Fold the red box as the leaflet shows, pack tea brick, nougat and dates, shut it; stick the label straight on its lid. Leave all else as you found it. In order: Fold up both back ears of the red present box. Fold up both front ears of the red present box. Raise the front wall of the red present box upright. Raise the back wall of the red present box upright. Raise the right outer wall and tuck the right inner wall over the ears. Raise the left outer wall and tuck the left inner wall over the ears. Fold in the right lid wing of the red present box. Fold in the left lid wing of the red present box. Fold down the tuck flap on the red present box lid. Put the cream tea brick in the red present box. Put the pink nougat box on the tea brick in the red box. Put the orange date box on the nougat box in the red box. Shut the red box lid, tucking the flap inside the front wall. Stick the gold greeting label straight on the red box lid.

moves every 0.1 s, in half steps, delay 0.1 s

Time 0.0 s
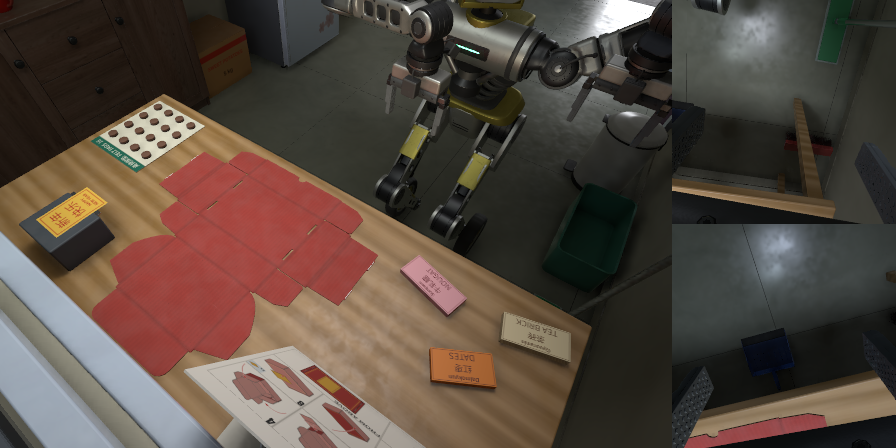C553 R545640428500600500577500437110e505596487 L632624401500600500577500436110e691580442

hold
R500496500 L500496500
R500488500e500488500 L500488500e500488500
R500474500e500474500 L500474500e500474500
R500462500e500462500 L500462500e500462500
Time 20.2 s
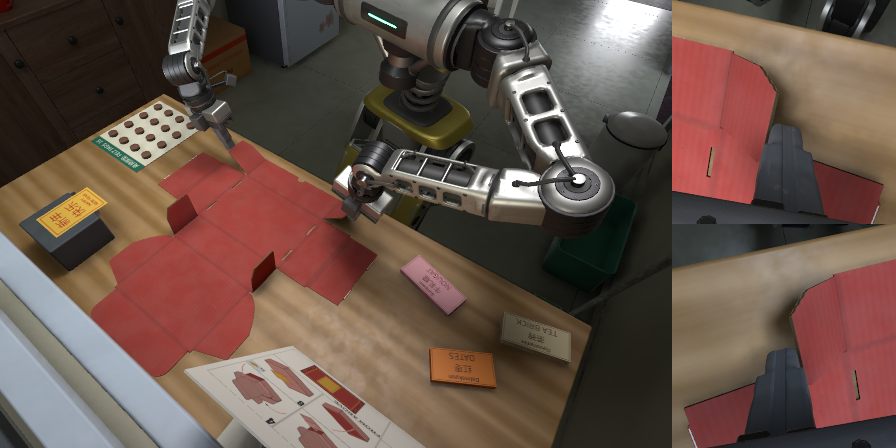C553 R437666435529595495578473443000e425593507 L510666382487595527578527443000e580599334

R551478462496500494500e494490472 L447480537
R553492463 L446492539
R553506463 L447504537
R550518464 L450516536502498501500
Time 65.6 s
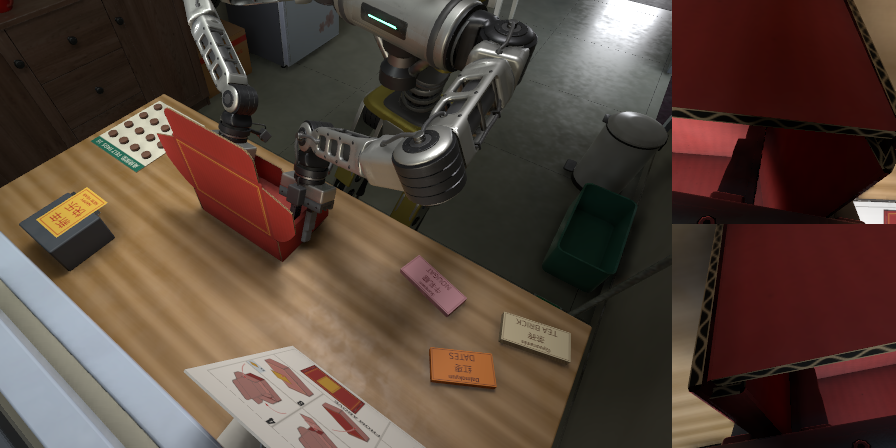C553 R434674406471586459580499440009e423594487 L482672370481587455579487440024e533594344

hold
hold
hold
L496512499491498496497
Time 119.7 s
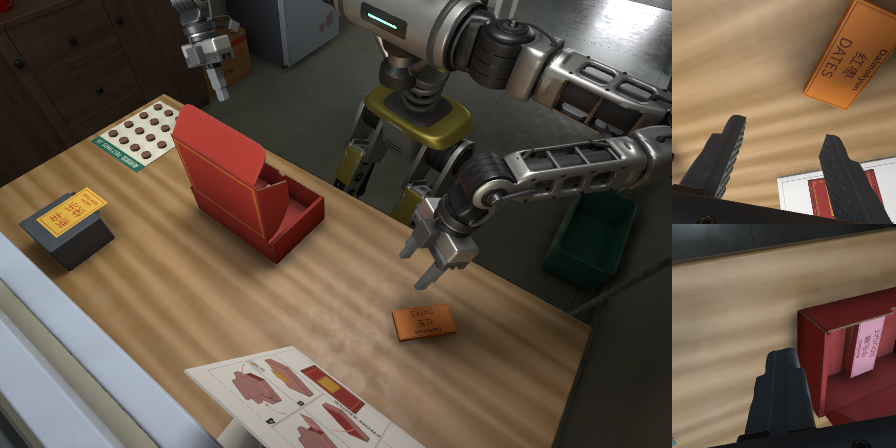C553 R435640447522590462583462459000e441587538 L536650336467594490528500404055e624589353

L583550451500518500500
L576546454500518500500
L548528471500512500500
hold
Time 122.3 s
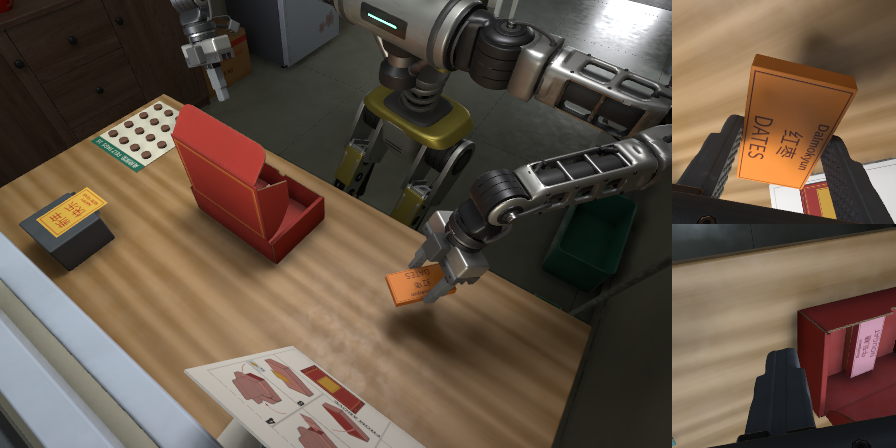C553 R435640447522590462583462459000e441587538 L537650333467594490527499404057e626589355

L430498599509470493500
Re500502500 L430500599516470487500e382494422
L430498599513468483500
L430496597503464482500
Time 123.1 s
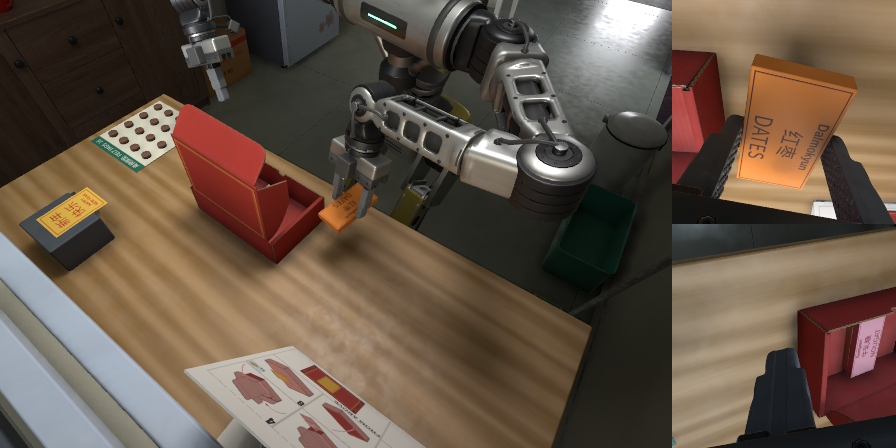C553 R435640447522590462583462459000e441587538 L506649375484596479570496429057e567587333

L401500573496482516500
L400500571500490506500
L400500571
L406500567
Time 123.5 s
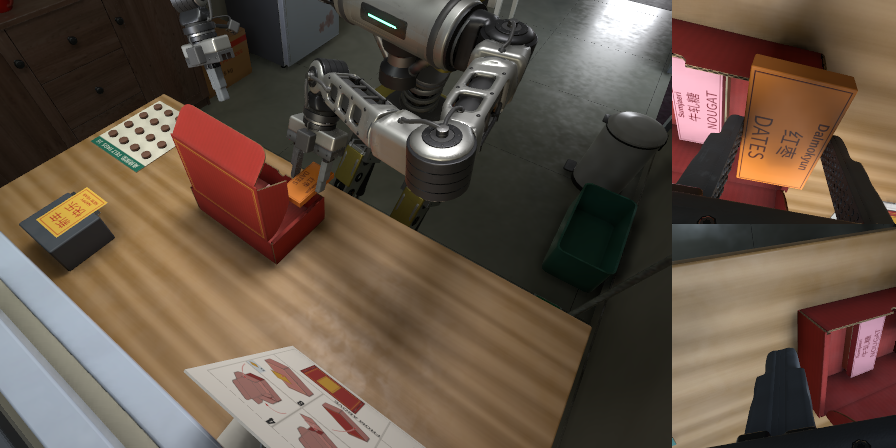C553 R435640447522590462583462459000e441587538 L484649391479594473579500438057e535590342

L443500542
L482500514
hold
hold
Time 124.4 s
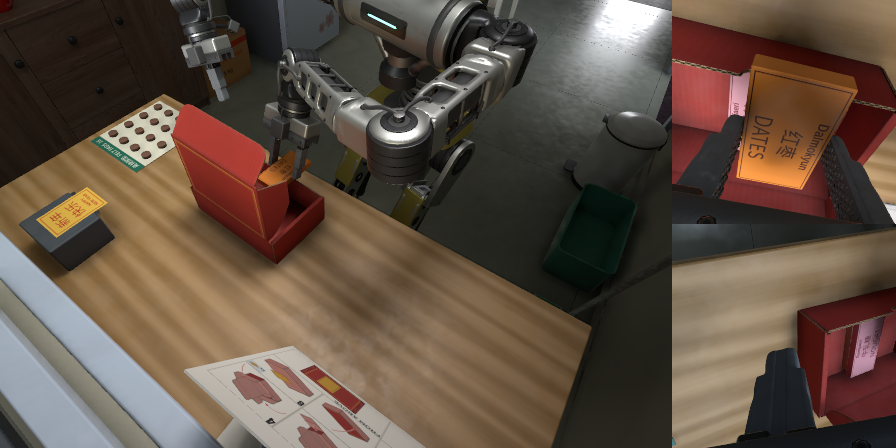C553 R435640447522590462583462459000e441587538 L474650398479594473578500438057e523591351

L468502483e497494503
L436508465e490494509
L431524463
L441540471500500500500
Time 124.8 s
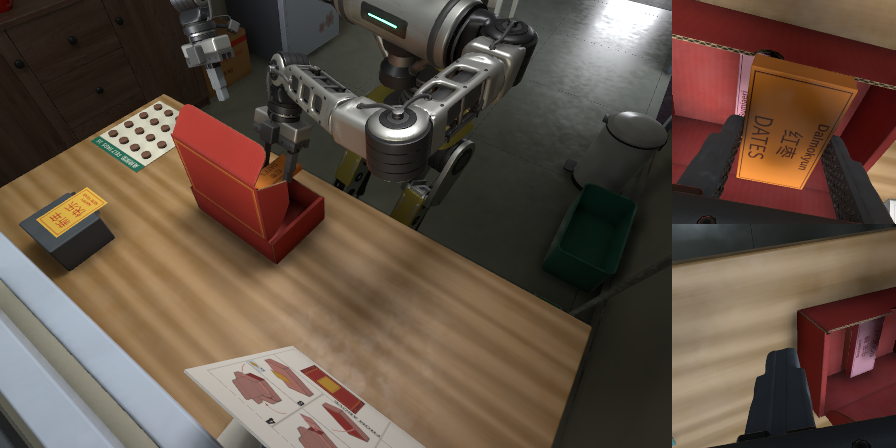C553 R435640447522590462583462459000e441587538 L467650394479594473579500438057e522590352

L462560481
L483574494
L496558500499500502500
L500530500
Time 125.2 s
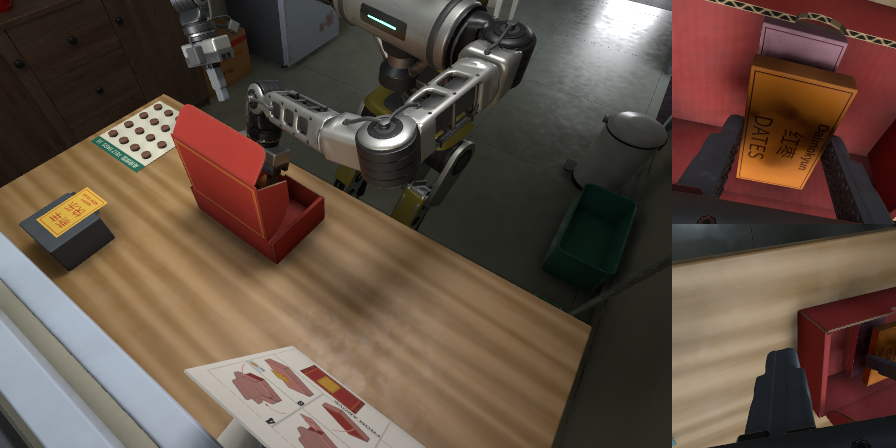C553 R435640447522590462583462459000e441588538 L459663390480594473579500438057e520598355

L502512501
L500504500500500500517
hold
L500502500
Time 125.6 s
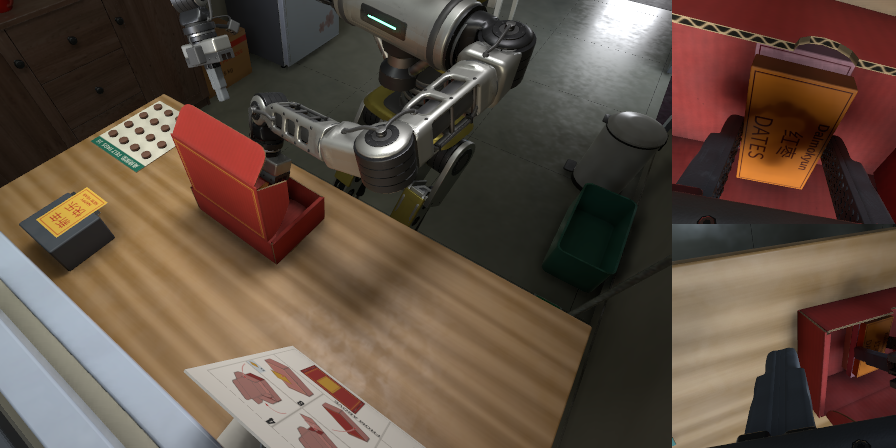C553 R435640447522590462583462459000e441588538 L459667390479594473579500438066e520600355

hold
hold
hold
R489506485506502502540e485482479 L509458505e500472496
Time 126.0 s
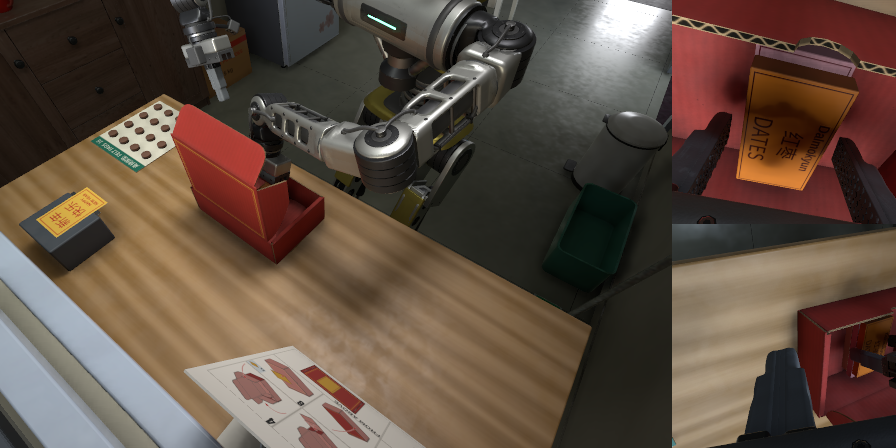C553 R435640447522590462583462459000e441588538 L459667390479594473579500438074e520600355

R477514470509504505540 L517418513e501450492
R472516466510504506540 L524406520501508498500
R474518468511504504536 L532414527504520495476
R474516467511504504500 L537414531506536490500
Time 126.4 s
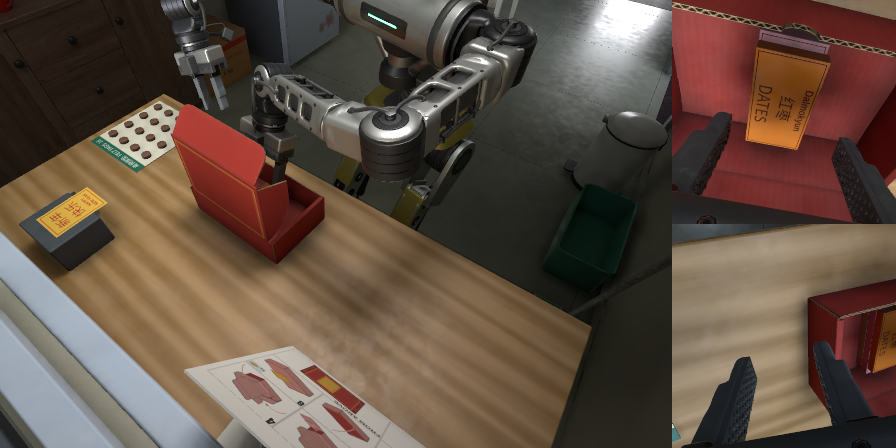C553 R431643442519593468583467455057e436583531 L463651393478594475576500435074e521592353

R475516465510504506500 L536414529507550488500
R472516466510504506500 L524410520508556486500
R472516466510504506500 L512406509509556487500
R474516467510504506500 L502404501509556487500e518454492
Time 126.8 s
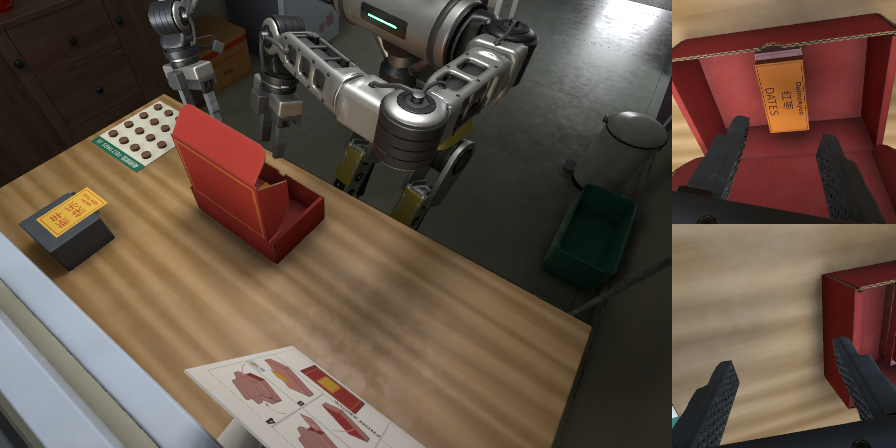C553 R425646434514596475583475450070e430579519 L469631399480597488547498412050e525583350

R474516467510504506500 L500402496509556487500
R474516468510504506500 L500400496508556486500
R472516466509504505500 L495406492508556486500
R472516466509504505500e491490441 L478422472508556486500e494466515
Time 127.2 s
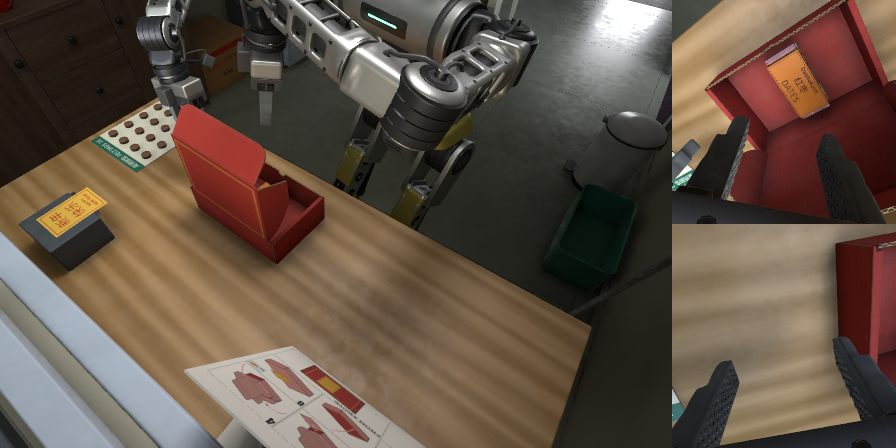C553 R419650427509598483582483446070e426577507 L469610398488599501506502400050e528574349

R472516466510504506500 L463442451509556488500e490462520
R472514466510504506500 L449468433509558488500e484468526
R476516467511504504500 L443490426507556488500e467486536
R477516470509504504500 L445504432506550490500e457496544
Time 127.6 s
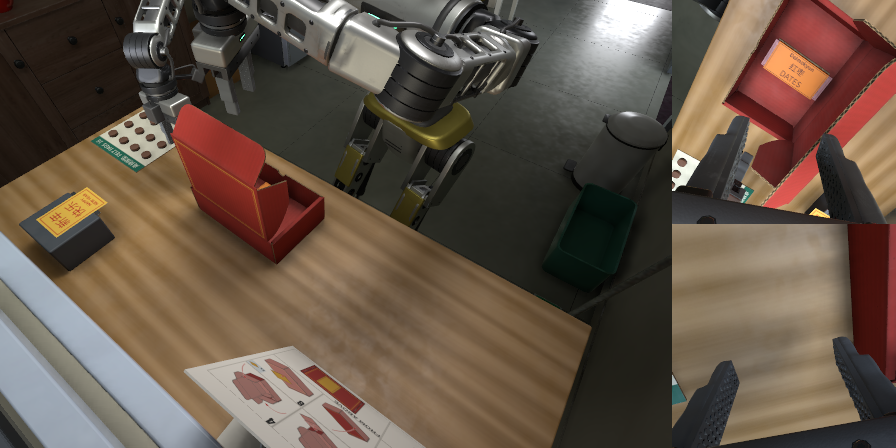C553 R413653419505599490581490442070e424576493 L460599386500599511465510407050e525566354

R480512475507504505500 L453512439505544491500e455496549
R480512475507502505500 L461522446505536493500e457502550
R477514472509502505500 L470554461501520496500
R477514472509504505500 L480572473
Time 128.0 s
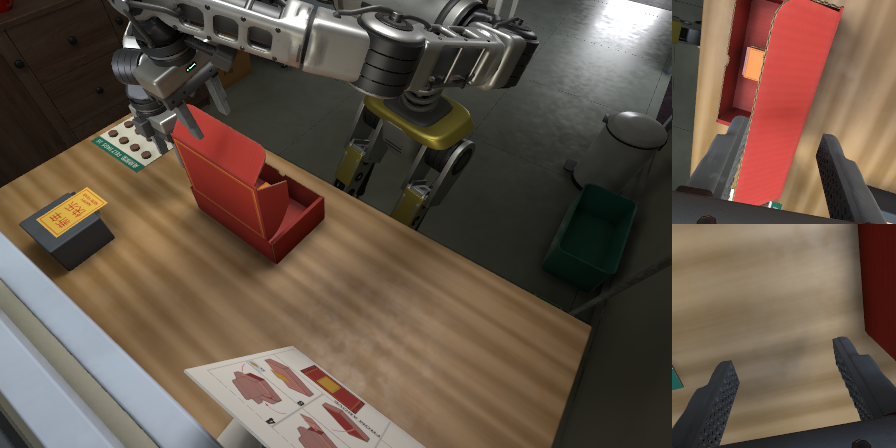C553 R408656413502600496580496440070e424577482 L451602374511598515440518422050e516566364

R488508482 L491548486
R498500495502500501500 L498514495
hold
hold
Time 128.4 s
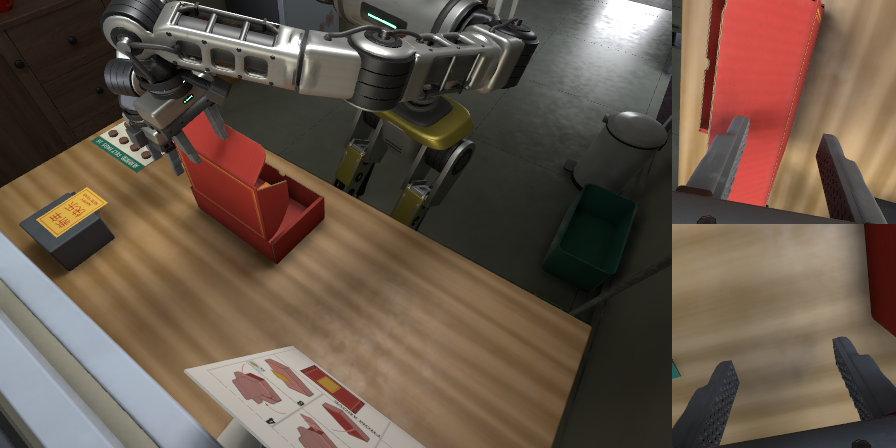C553 R406658410500600500579500438070e425578475 L449610372511598514439518422050e514571365

R502508488 L507510509509500493500
R503514475 L515516523516502487500
R505518470 L521522529515502489500
R505518470 L524524533508500495500
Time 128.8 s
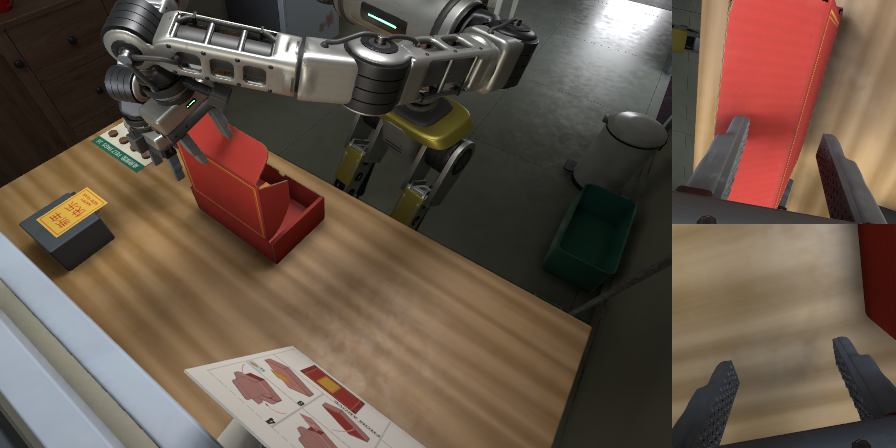C553 R407660407500600500579500439070e426580473 L451613375517596521440527425050e513573365

R505518470 L528530534506500496500
R505516470 L528534534504500495500e521514474
R504516472 L525536529504500495500e515518478
R504516474 L523534528e514520480
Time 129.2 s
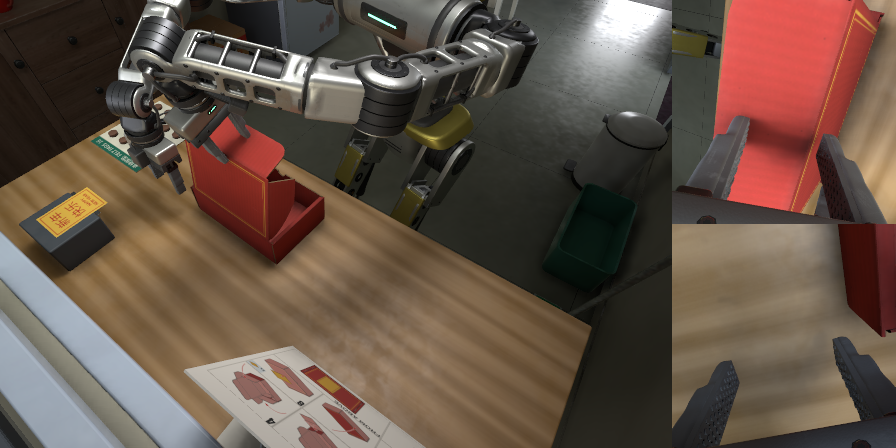C553 R408664400500600500579500439070e427583466 L457619382520595525441532426050e516577359

R503510482 L526536532488500508500
L529536537473500520500
L531538538467500526500
L531540538463500529500
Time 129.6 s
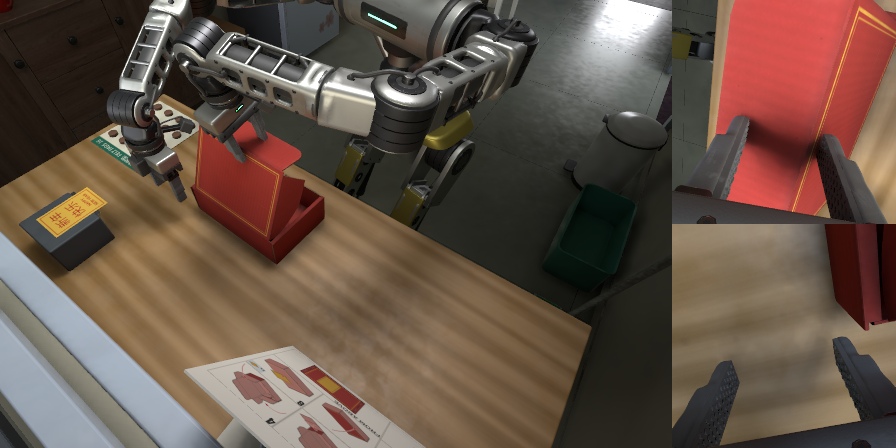C553 R408665397500600500579500439070e429585462 L463626390511598514439518423051e521579353

L528544532463502529500
L523544528467502526500
L515528517479500515500e495488507
hold
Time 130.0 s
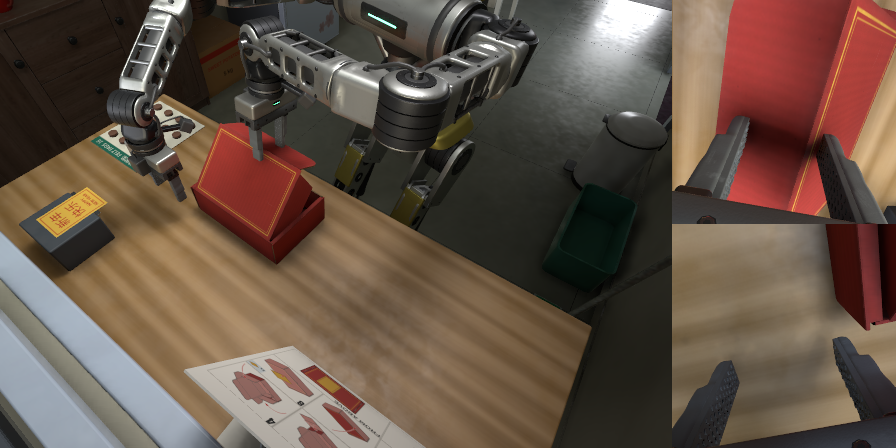C553 R408665397500600500579500439070e428585462 L469635397491599489438486423051e524577351

hold
hold
R533504470506500496534 L498500499495500502500
R568508440512500492500 L497502501491498507500
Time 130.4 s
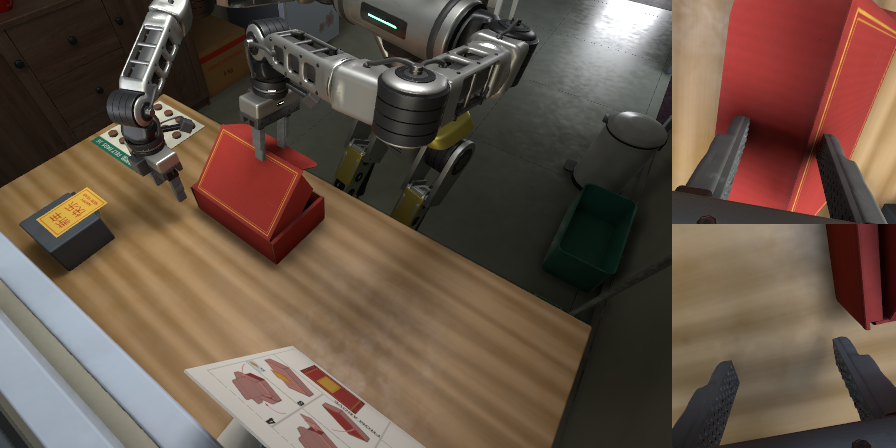C553 R409665397500600500579500438070e428585462 L469635397490599487439484423050e524576352

R587508431 L497504501490498509500
R587506437 L497508501491498507500
R585506441 L497512501488500508500
R582506444e540500447 L500516500487500510500
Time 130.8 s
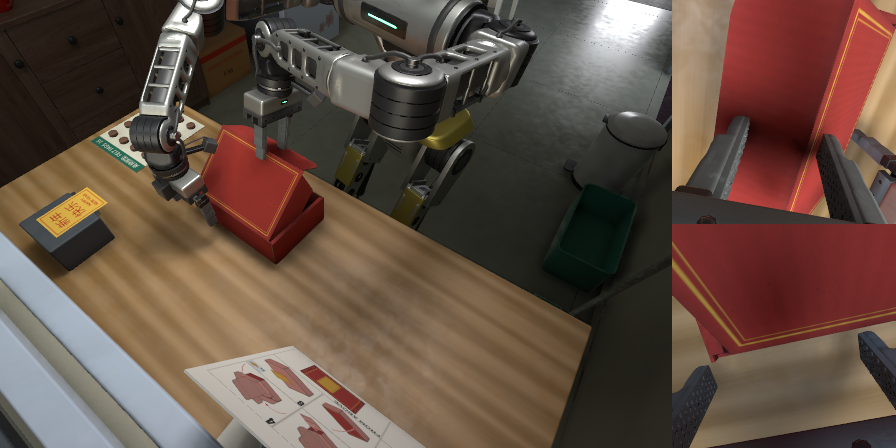C553 R427667382504600505579500439104e436588448 L469636398485597480441475423050e523574353

R560506472501498498500e521498474 L499520497485500511500
R534504500e501496498 L496522494485500511500
R513504511 L493522495488500508500
L491522490491500507500
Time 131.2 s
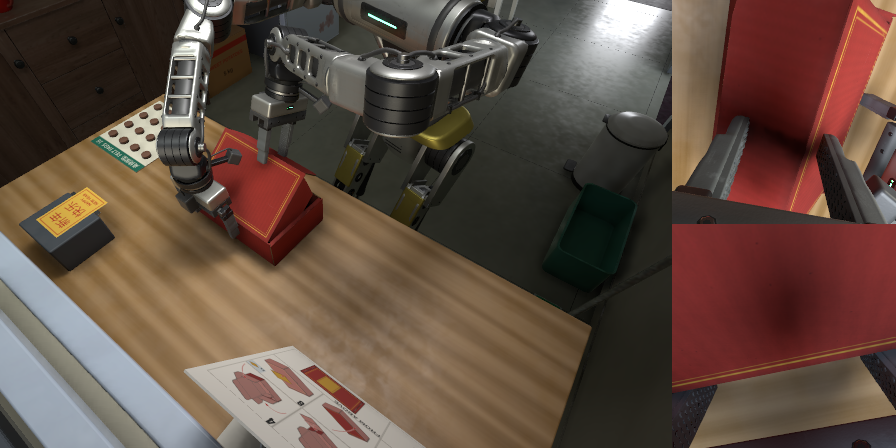C553 R438667377504600505579500439104e440587442 L469640397477593471443463427051e521574355

L490524487497500503500
L492528488
L495528492494500504500
L501528498488500508500
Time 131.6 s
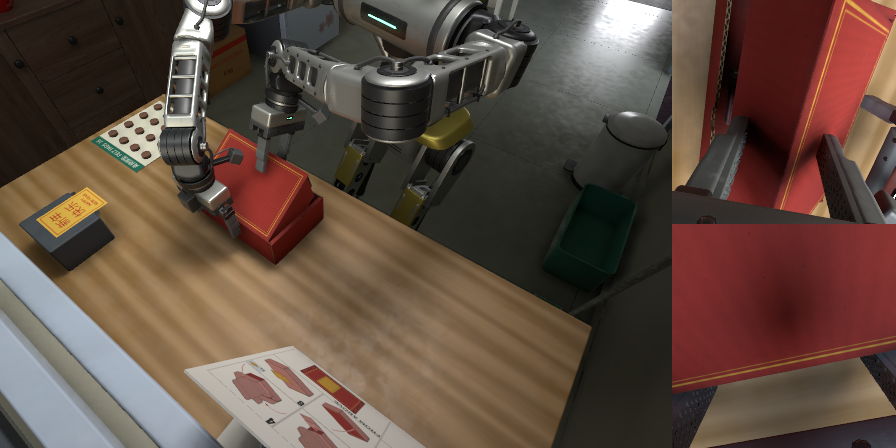C553 R438668378504600505579500439104e440587442 L467645396475592469444460427051e520577355

R502500505 L503530503
R500500504 L504530506500498500500
R489498502 L506526507509498493500e501512496
R471494502 L507524509518500486500e509510488
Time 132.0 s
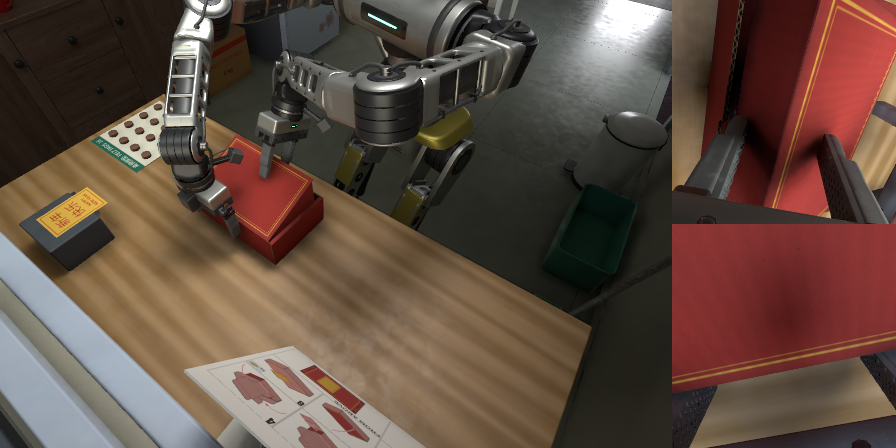C553 R438667378504600505579500439104e440587442 L469651397473590466445457428052e518580357

R456490513500500500500 L509522510531500475500e516522480
R450490530 L510522513543500465500
R446490539 L508522512545500466500
R444488539 L506520507538500474500
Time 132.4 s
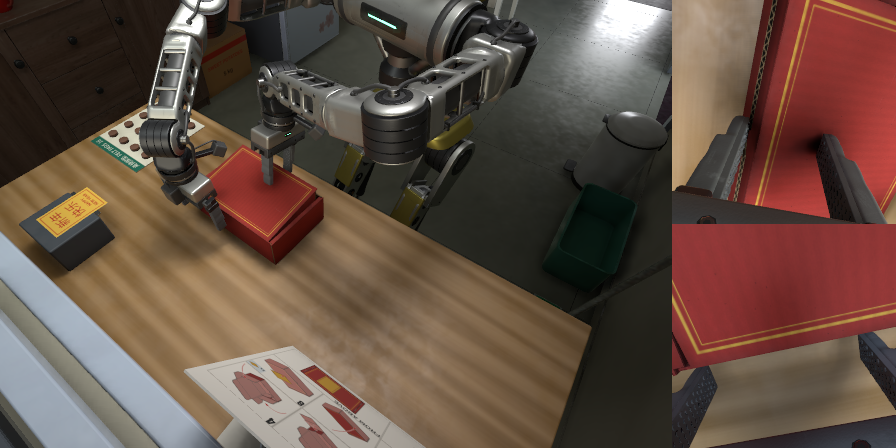C553 R429666382504600505579500439104e437587445 L470656399493599490439487421050e521584353

R447488537 L503516503524500482500
R452490535 L501510503513500490500
R472494523
R490498509 L500502500
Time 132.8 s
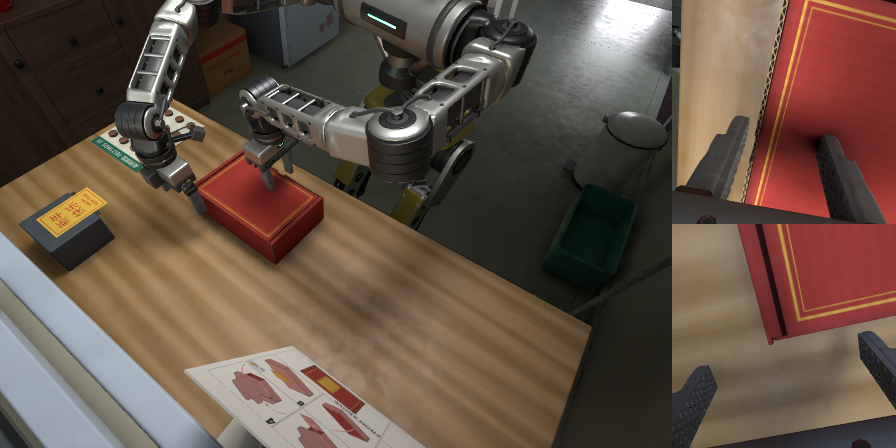C553 R418663390504600505579500439104e433586453 L471658400504600505439507421050e523591351

hold
hold
R493470506500500500476 L504476500
R488440515 L510450497500500500520
R489426522 L521428491
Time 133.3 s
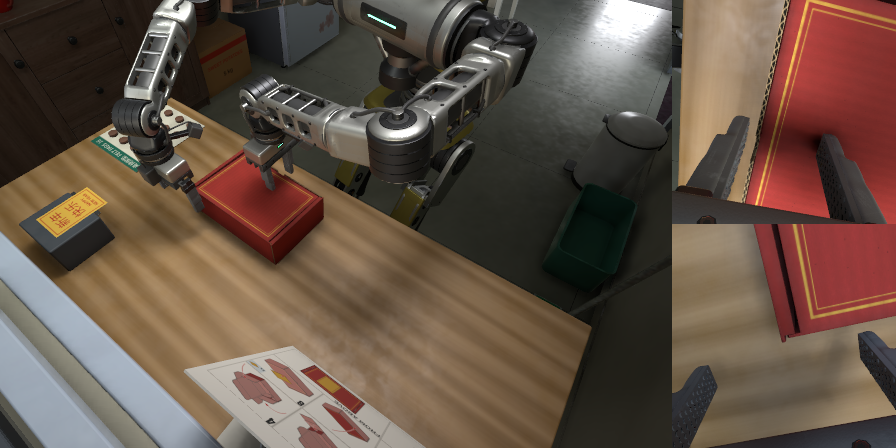C553 R417661391504600505579500439092e432584454 L471657400504600505439507421050e523590351

R501432526e491452533 L531422482
R519444533 L542432463
R537458542500504500500 L552450449501500498500e565468461
R548470548490518498500 L558466439
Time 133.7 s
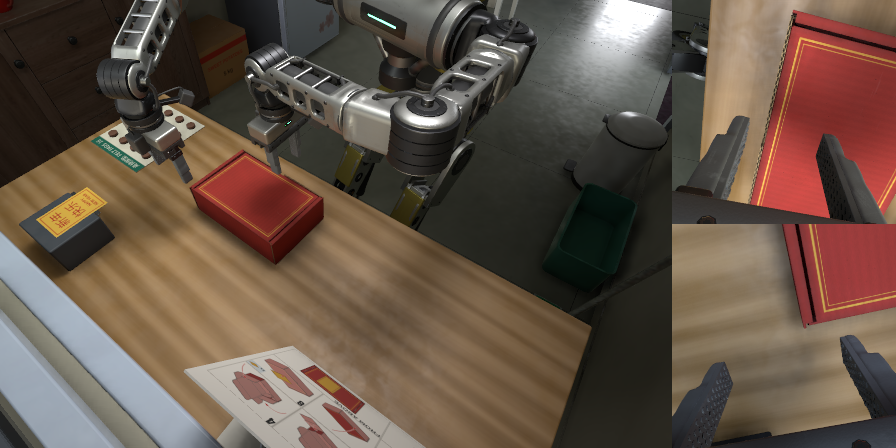C553 R417646397504600505579500439080e430574462 L478641395503600505439506421050e530582346

R545476545479534498500 L560478433
R512482524475542497500 L561482431
R475488499475544497500 L561482431
R446494479474544496500 L559482431
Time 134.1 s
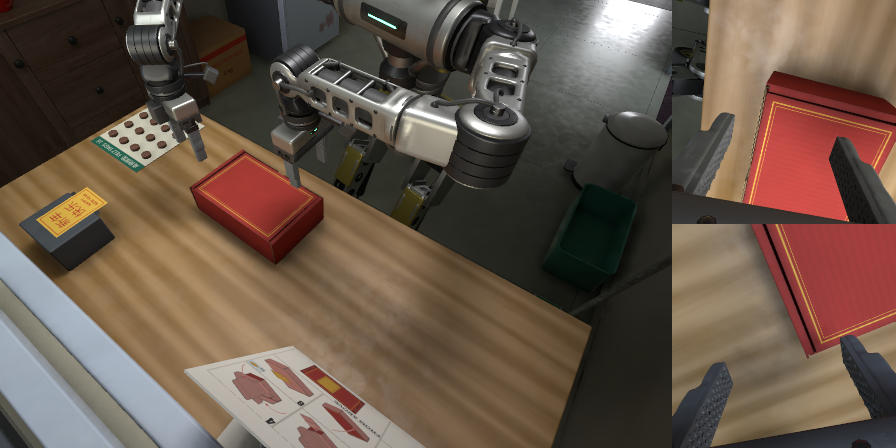C553 R425640405504600491564491424080e426569480 L491635381504600506439507421070e548579337

R434498470473544498500 L560482429e587492484
R431500467475544499500 L560482429
R432500465475542499500e497508501 L557484436
R432500465475542499500 L534490462
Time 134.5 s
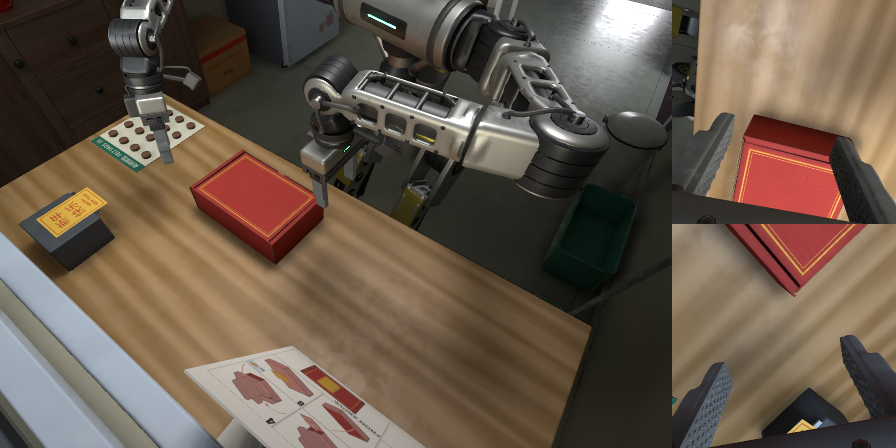C553 R412640399500596471536473411080e425572484 L504631366504600506439507421070e568579333

R432500465475542499500 L511496487
R430500464472544500500
R432500465472544500500
R433500468475542499500
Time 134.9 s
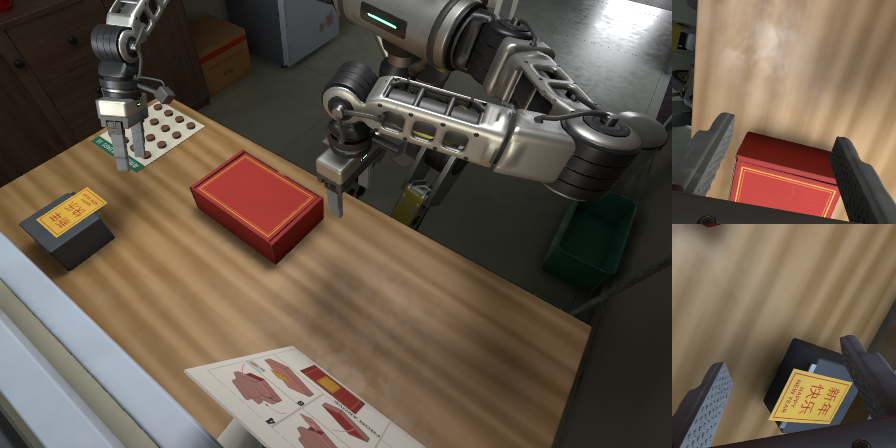C553 R397639392488588455506455411080e425574483 L508629361504600506439507421070e574579333

R431500467475542499500
R431504469475542499500
R434512477474544501500e503508471
R441528497474544501500e501508485
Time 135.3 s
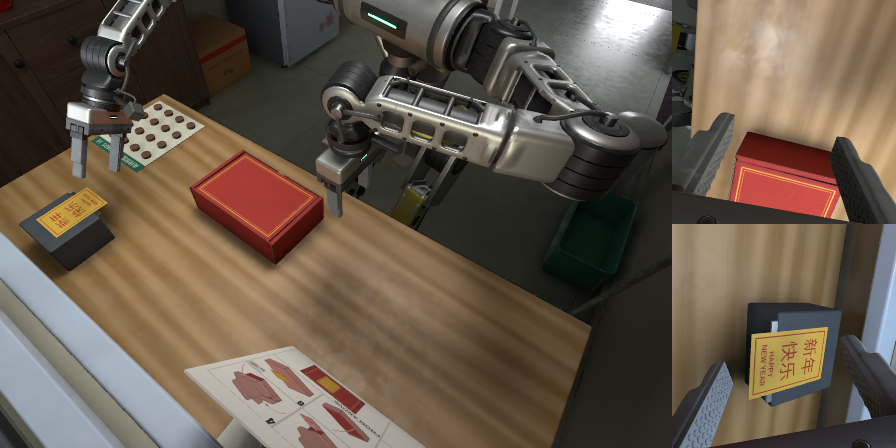C553 R381640385473579445478439424080e425578479 L508629361504600505439507421070e574579333

R452540514475540499500e499518504
R473530515484524498500e495522507
hold
R500500500499502502500
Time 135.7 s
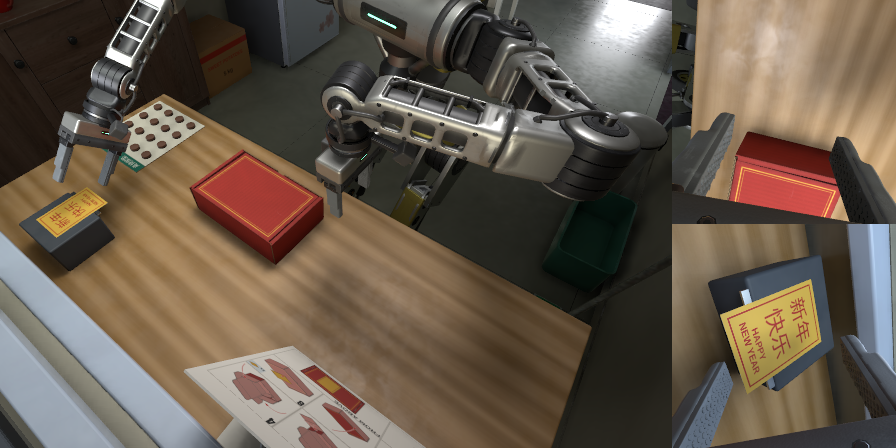C553 R371646386458570442459428443080e424581478 L508629361504600505439507421070e574579333

hold
hold
R498524495
R495546490500502500500
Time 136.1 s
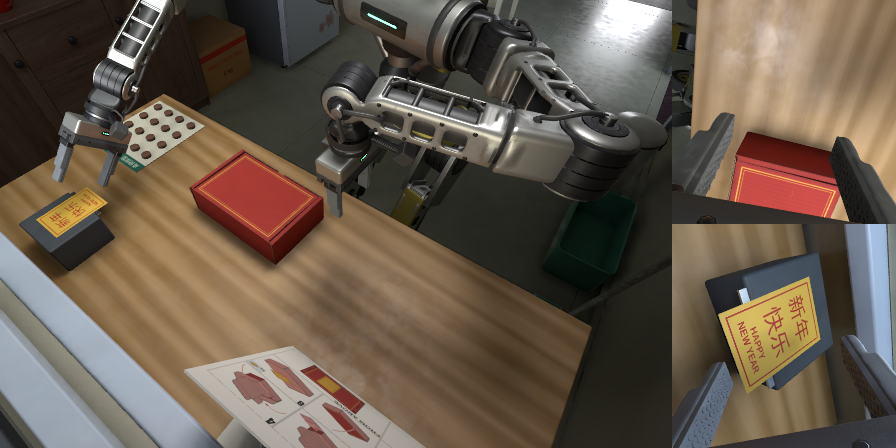C553 R371646386457569442459428444080e424581478 L508630361504600505439507421070e574579333

R492540488
R492518488
R495504492
hold
